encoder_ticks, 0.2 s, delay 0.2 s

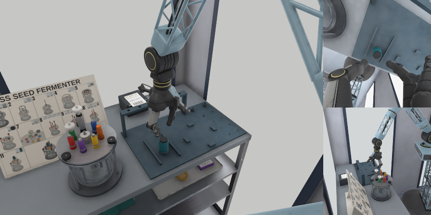R joints -13 37 7 114 -11 29 74, 632 182 150, 1 -2 -100, 69 -73 2, 50, tips 0 -38 176, 30 125 157, 0 36 178, -30 122 159. Torso joints 647. Camera 2 285 690, 81 -12 -58, -16 -99 -1
1904,2473,2126,3342,1925,2381,2892,50,0,-38,176,30,125,157,0,36,178,-30,122,159,647

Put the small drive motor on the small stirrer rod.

1891,2511,2110,3340,1919,2340,2900,50,0,-38,176,30,124,157,0,36,178,-30,126,155,647
